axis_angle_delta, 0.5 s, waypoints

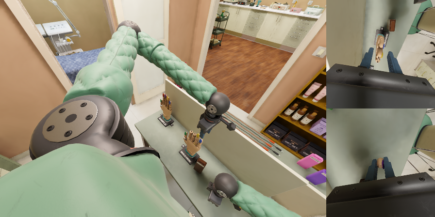R 396 26 871, 0 0 -100, -94 -33 0, 18. L 492 228 1120, 0 0 -100, -100 1 0, 38. Base. Head 53 46. Camera 111 68 1677, 41 55 -72, 80 -60 0

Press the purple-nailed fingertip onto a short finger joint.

right position: 0.7 1.6 11.7; rotation: 0.01 0.00 -1.00 5.1; gripper: 0.0
left position: 8.1 -3.2 6.6; rotation: 0.28 0.92 -0.26 0.2
base: 0.0 0.0 0.0
head: -0.1 -0.1
